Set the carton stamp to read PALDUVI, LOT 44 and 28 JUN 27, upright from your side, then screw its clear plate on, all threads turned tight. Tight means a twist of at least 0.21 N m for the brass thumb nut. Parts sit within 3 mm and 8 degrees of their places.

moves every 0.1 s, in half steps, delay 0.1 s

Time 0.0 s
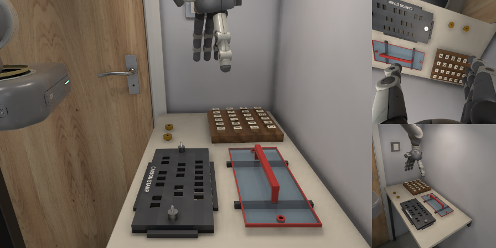C521 R518527434500600500484500599153t500408676i530590678m500590678r470590678e439408401

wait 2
Re504496502
R500502500e506490502
Re510484504
Re512480505
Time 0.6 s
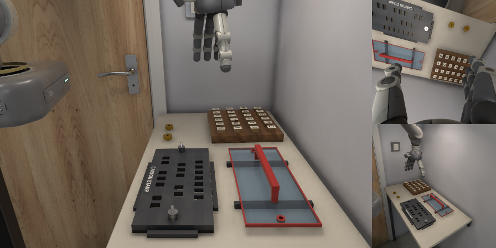C521 R518527434500600500484500599153t500408676i530590678m500590678r470590678e440407401

Re514476507
Re516474507
Re518472507
Re520470507
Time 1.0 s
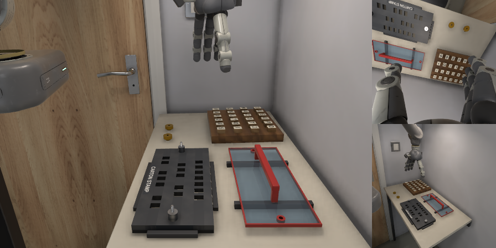C521 R518527435500600500484500599153t500408676i530590678m500590678r470590678e443402403

Re520470509
Re520470509
Re520472509
Re520472509
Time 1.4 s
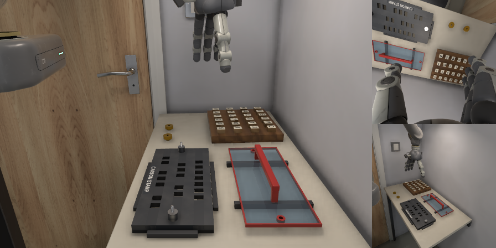C521 R518527434500600500484500599153t500408676i530590678m500590678r470590678e448396405

Re520474509
Re518476507
Re516480507
R500498500e512482505
